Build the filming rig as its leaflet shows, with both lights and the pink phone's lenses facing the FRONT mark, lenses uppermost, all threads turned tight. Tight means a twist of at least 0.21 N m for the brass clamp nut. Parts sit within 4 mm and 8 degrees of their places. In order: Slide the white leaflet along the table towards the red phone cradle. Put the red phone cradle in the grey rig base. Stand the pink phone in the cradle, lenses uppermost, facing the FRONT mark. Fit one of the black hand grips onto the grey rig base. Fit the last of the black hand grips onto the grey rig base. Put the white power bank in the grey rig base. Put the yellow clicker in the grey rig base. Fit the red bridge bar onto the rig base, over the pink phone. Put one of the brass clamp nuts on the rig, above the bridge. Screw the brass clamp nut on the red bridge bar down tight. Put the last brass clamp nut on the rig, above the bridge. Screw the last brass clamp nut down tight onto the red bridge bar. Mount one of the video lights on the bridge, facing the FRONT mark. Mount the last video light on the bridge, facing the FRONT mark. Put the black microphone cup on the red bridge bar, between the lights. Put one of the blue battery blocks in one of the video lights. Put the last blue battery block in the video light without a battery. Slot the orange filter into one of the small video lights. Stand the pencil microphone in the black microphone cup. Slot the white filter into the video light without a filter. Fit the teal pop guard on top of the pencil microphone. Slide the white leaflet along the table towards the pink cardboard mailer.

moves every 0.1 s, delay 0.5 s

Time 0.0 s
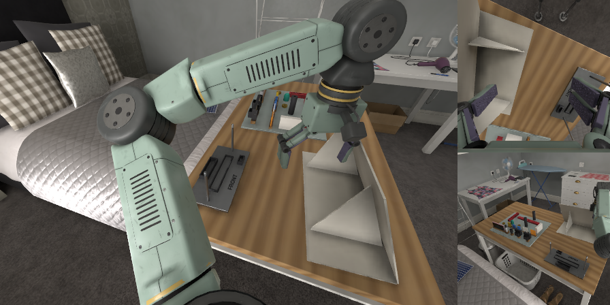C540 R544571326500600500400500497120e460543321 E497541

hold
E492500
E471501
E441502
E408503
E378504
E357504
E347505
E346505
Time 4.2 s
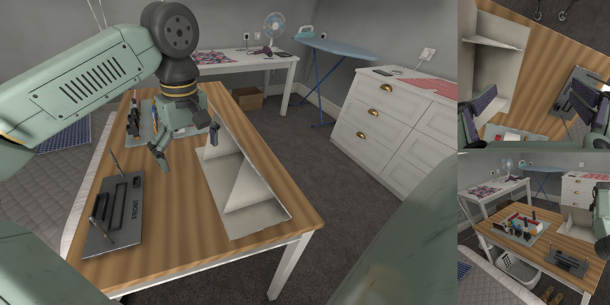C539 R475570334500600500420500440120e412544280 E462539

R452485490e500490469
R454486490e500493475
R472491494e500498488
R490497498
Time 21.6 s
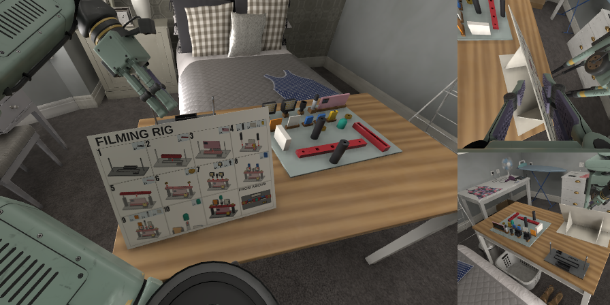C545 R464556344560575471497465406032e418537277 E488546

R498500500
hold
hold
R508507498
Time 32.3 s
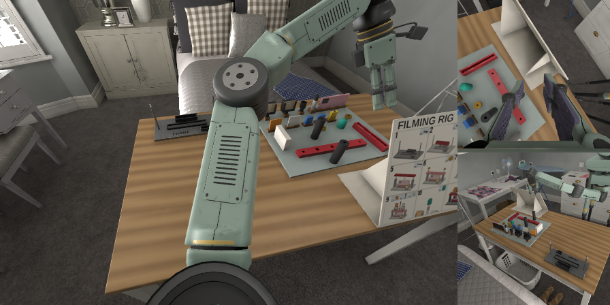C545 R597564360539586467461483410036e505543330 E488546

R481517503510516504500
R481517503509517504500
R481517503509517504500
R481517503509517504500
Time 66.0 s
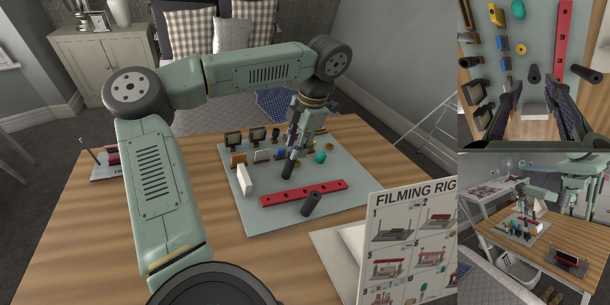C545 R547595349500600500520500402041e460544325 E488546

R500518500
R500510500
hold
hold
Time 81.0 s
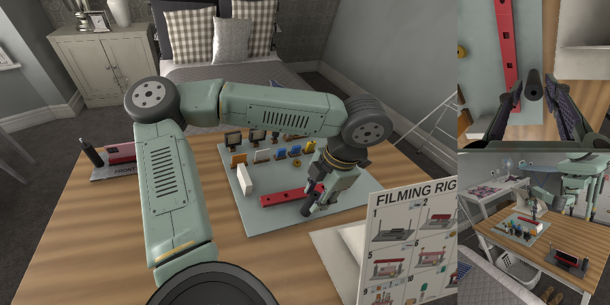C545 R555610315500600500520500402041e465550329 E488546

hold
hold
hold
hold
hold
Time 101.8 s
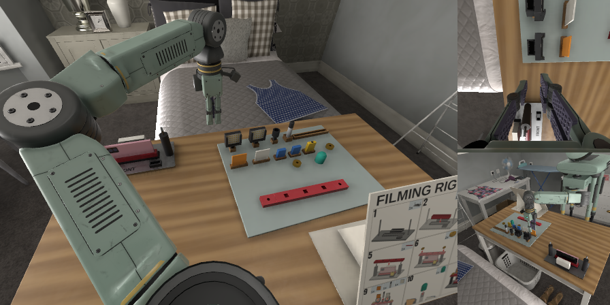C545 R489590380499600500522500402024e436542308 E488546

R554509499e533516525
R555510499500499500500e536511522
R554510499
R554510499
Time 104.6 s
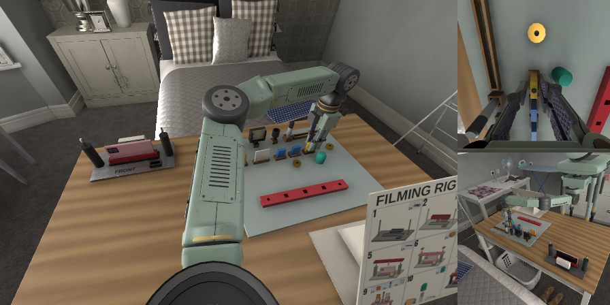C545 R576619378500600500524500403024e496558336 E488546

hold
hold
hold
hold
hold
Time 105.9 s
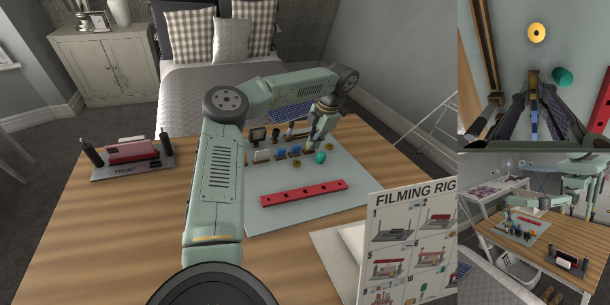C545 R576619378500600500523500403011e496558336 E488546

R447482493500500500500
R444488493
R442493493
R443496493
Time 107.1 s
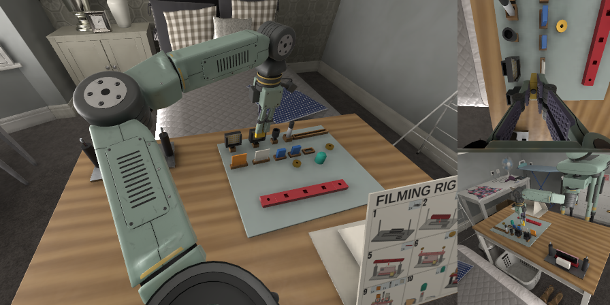C545 R522594372500600501523501403011e451545320 E488546

R443508493
R443508493
R444509493500501500500
R444509492
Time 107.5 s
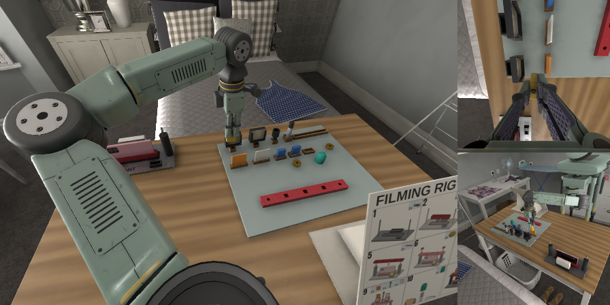C545 R498596369500600502522502402011e434547308 E488546

R446510492
R446511493
R449512494500500501500
R453514494
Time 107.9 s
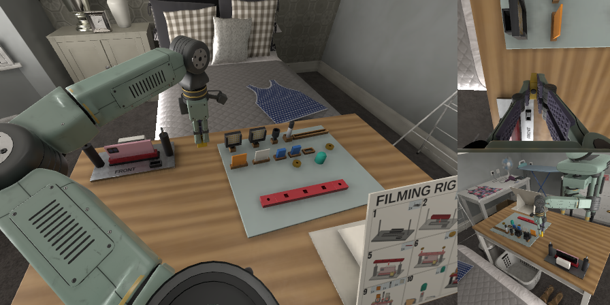C545 R474600366500600502522501402011e422551295 E488546

R459519495
R465522496
R478516497
hold
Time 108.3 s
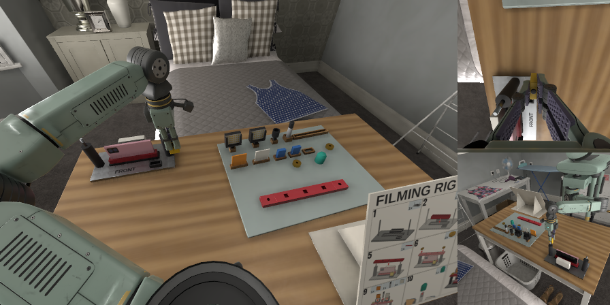C545 R451604364501600502521502402011e413556283 E488546

hold
hold
hold
hold
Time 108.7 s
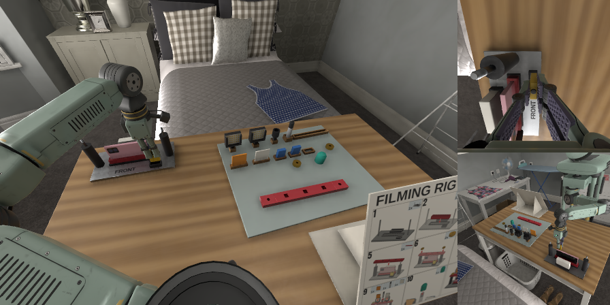C545 R434612362500600502521501402011e409561275 E488546

R500504501
R500507502
R500508502
R500507501
hold
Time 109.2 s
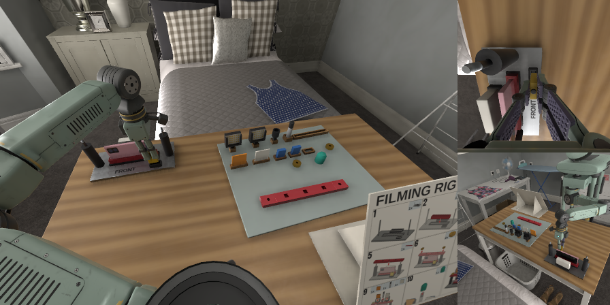C545 R434613362500600502521502402011e409561274 E488546

hold
hold
R500500500
hold
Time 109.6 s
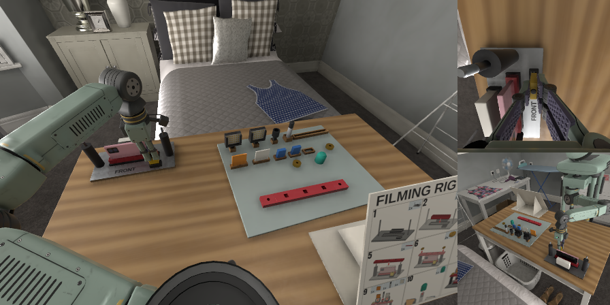C545 R434614362500600502521502402011e409562275 E488546

R500504500
R500507500
R499507500
R499505500500500500510
R500503500501500500509
hold
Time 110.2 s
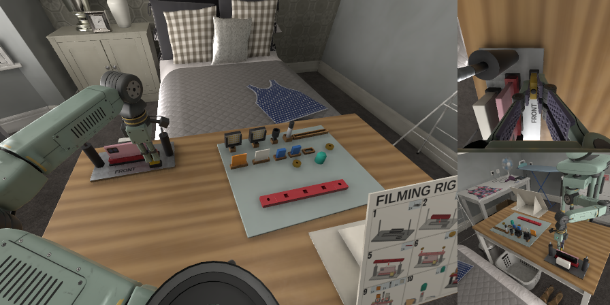C545 R434616362500600502521502402011e409563275 E488546

R500500500500500500500
hold
hold
hold
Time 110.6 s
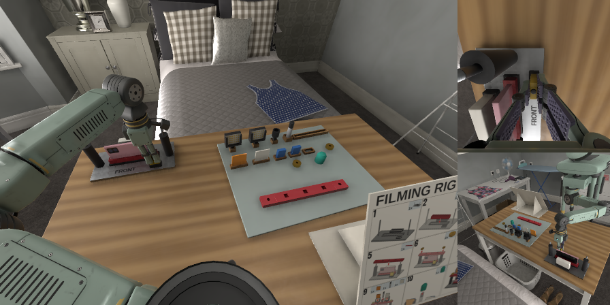C545 R434618362500600502521502402013e408564275 E488546

R501487500
R501472500
R501458500
R505453499
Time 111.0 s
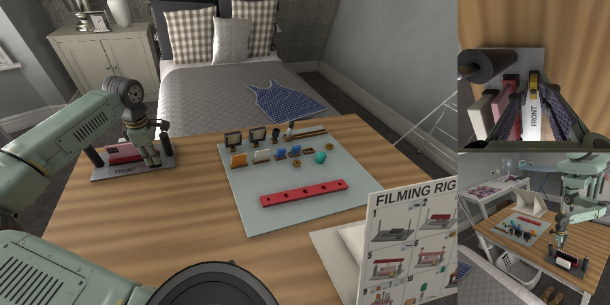C545 R434619362500600502521502402020e408565275 E488546

R520460495
R537471491500500500524
R548484489
R551493488
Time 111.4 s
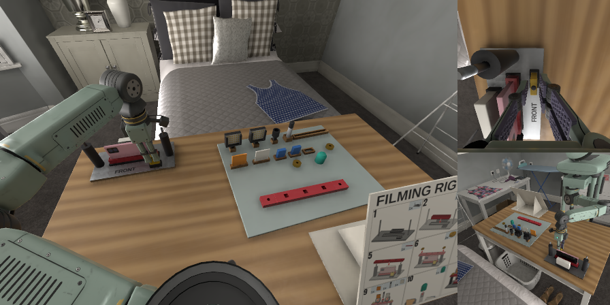C545 R434613362500600502521502402020e409562275 E488546

R552499488
R552502488
R553504487499500499500
R553505487
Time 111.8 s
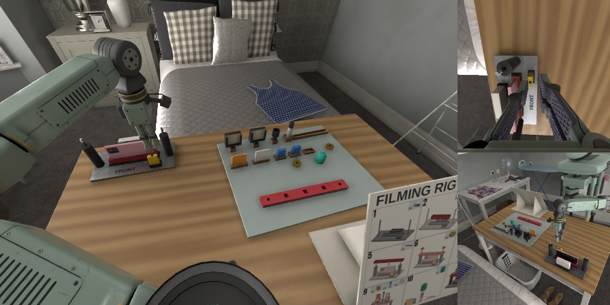C545 R442597360500600503521503402021e411553276 E488546

R554506488
R552507488
R551508488499501499500
R552508488
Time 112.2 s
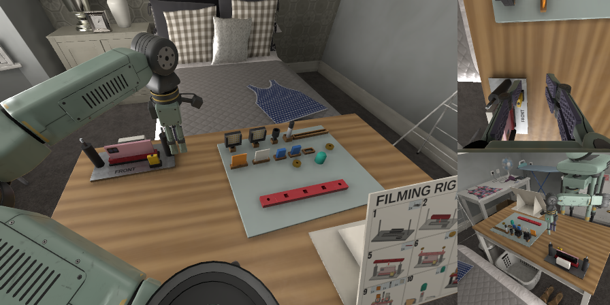C545 R464595355499600503521503402044e414549280 E488546

R552509488e520505533
R552510488e522512537
R552510488e526508536
R552510488
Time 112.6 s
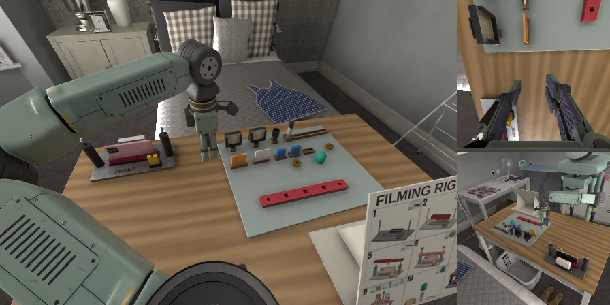C545 R486597349499600502521502402044e419546288 E488546

R552510487
R551511488e536506533
R550513488499500499500e538516535
R549514489e539513531
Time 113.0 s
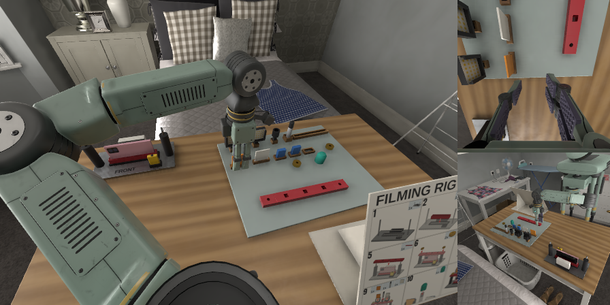C545 R508601343500600501520501402044e428546302 E488546

R545514490e538505524
R542515490e537503520
R537520491
R530523493
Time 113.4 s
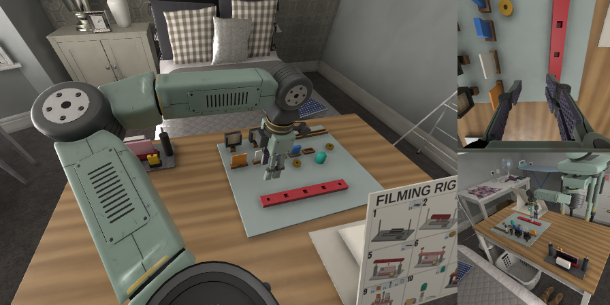C545 R530605338499600501521501402044e443546315 E488546

R517516496
R506506498
hold
hold
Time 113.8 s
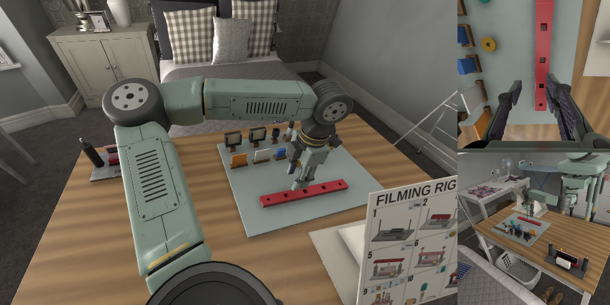C545 R550612333500600500521500402044e460550327 E488546

hold
hold
R501507501500501500500
R501514501
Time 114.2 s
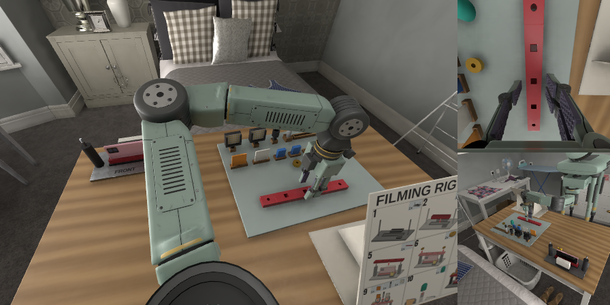C545 R558618331500600500521500402044e468552330 E488546

R500517500
R500514500500500501500
R500508500
hold
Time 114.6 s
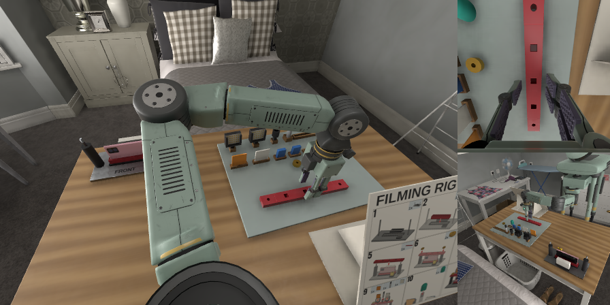C545 R558618331500600500520500402044e467552330 E488546

hold
R500500500500500499477
hold
R500500500500500500500
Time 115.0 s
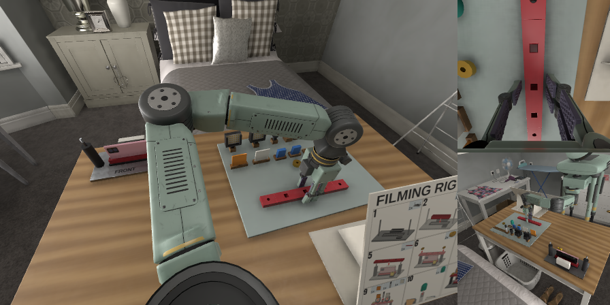C545 R558625331499600500520500402044e468555331 E488546

hold
hold
hold
hold
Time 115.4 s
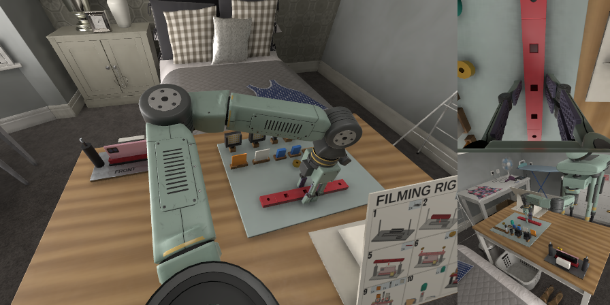C545 R558625331500600500520500402043e468555331 E488546

hold
hold
hold
R493489501
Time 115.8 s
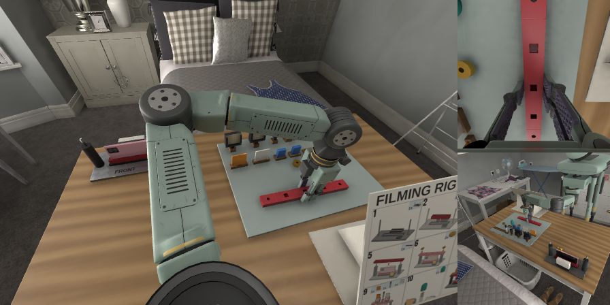C545 R558625331500600500520500402032e468555331 E488546

R484478504
R469474508
R456475511
R450478512
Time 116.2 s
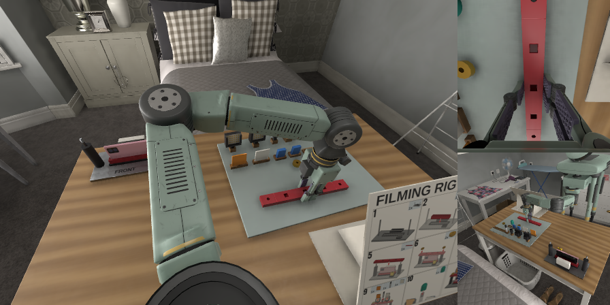C545 R558625331500600500520500402032e468555331 E488546

R447480513
R448483513
R446484514
R447485513
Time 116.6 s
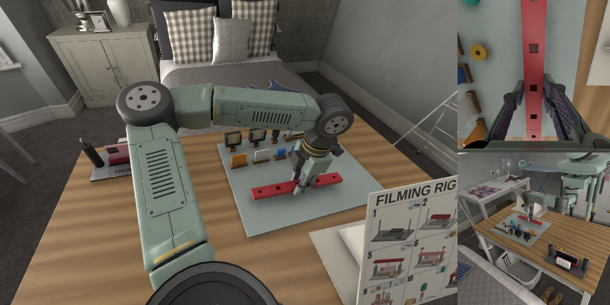C545 R549617333500600500520500402032e461552328 E488546

R447485513
R446485513
R447485513e476506472
R448486514
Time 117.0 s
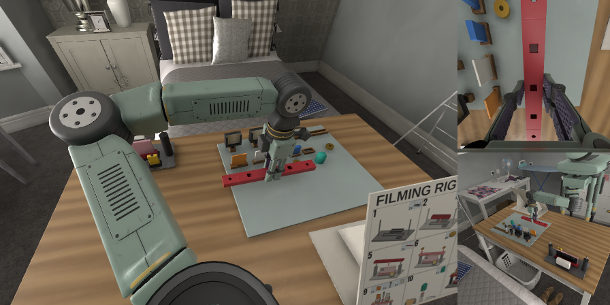C545 R527609339500600500520500402032e441551316 E488546

R448487514
R446486514
R445486514e488487471
R447487513e491485473
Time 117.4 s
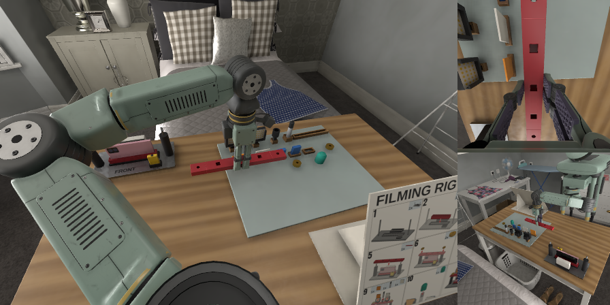C545 R504602345500600500520500402032e427552303 E488546

R447487513500499501500e493492479
R447488514
R445488514
R445489514
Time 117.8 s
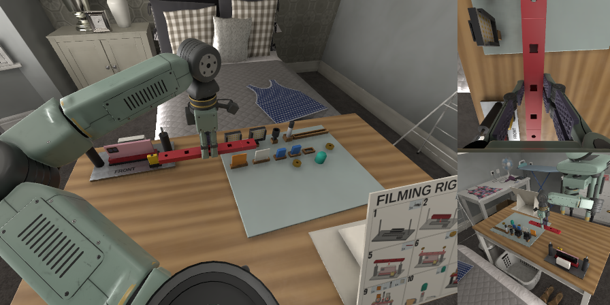C545 R484597351500600500520500402032e418554291 E488546

R445490514
R448492514
R447493513e503487497
R452496512e504487499
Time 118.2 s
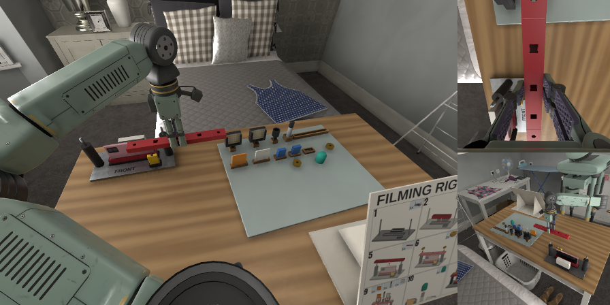C545 R459591357500600499520499402032e415551282 E488546

R455498512e503496503
R459508512
R464515510
R479512506
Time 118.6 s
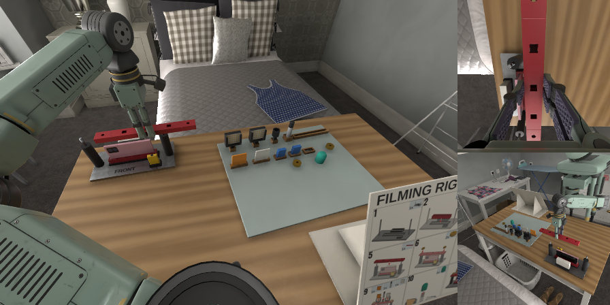C545 R435587364501600499520499402032e413551280 E488546

R493504503
hold
hold
hold
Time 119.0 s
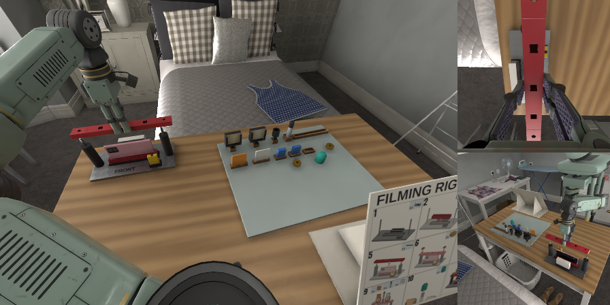C545 R417588368500600499520499402032e415549281 E488546

R501505501
R502511502500499500500
R501513501
R500512500
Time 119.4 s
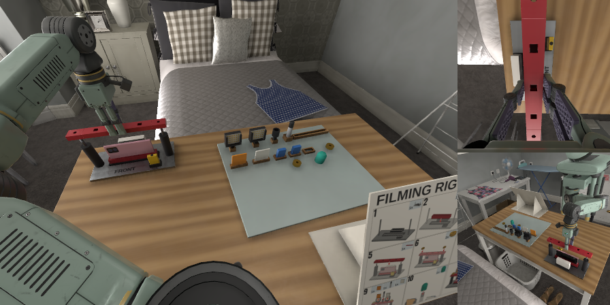C545 R413590370500600500520500402032e414551282 E488546

R500509500
R501507500
hold
R500502500
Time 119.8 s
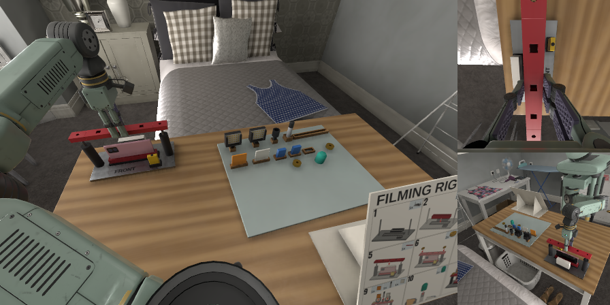C545 R413594370499600500521500402032e414552282 E488546

hold
hold
R500505500501500497500
R500509500
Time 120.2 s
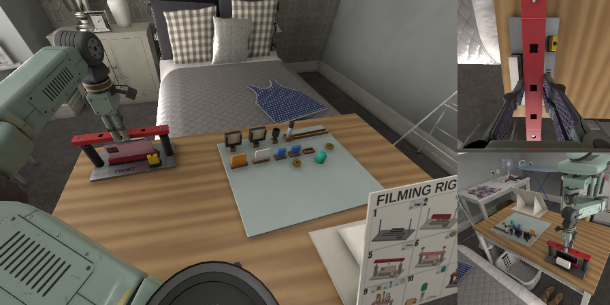C545 R413597370498600500521500402032e413554282 E488546

R500510500
R500511501500500498510
R500511501500500498508
hold
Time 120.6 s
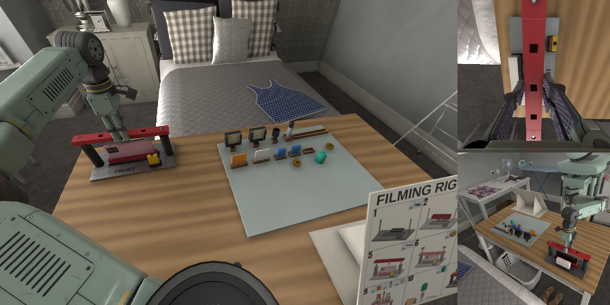C545 R413597370499600500521500402032e413554282 E488546

hold
R500499499
hold
hold
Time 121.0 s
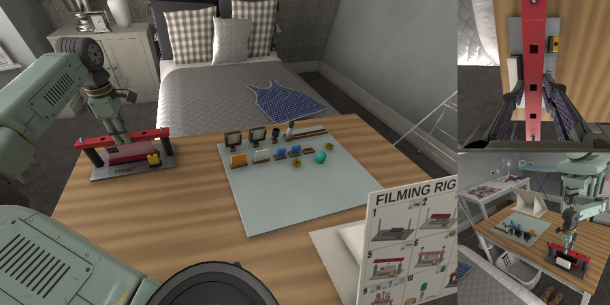C545 R413601370501600500522500402037e413556281 E488546

hold
hold
R501486500
R505473500
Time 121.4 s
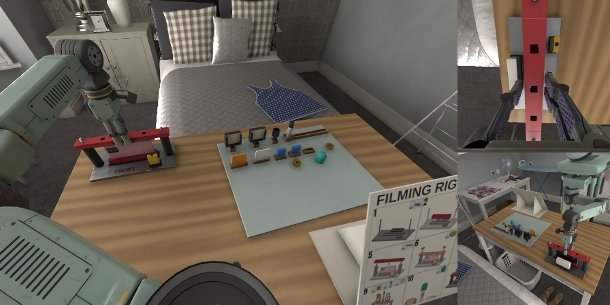C545 R413601370501600501522500402040e412556281 E488546

R521469499
R539475498
R550484498500498500500
R551492498499494500500
R547497498499488500500
R544499498500483499500
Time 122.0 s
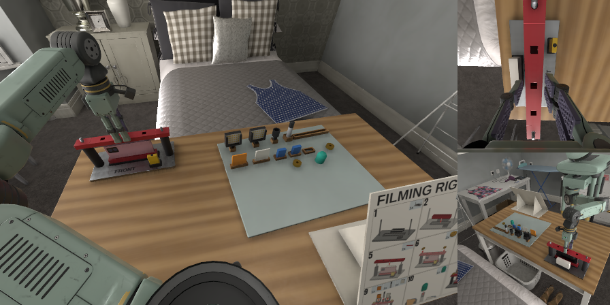C545 R414595370501600501521501402040e413554281 E488546

R542501498500480499500
R541501498500480500500
R542502499500480500500
R542503498500480499500
